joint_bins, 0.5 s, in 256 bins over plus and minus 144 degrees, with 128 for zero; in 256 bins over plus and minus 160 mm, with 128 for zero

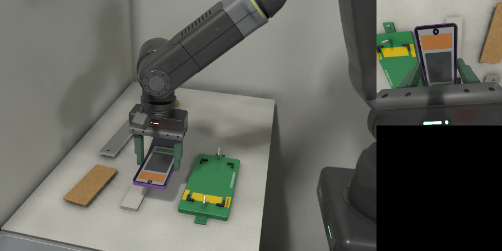R joints -10 38 91 0 50 104, 541 15 75, 0 0 -100, 100 -9 0, 70. Torso joints 467. Camera 401 703 566, 10 -86 -50, -99 -13 3

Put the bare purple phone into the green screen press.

130 121 143 128 119 127 130 128
